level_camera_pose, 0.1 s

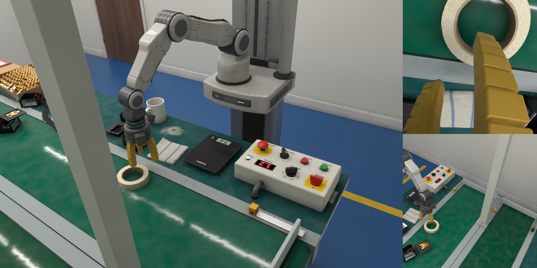R -248 712 923, 0 100 0, -98 0 18, 66. Camera 1557, -3 56 83, 100 6 0
R438678481500600500402500518066

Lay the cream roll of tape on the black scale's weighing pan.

R438678481500600500402500518065
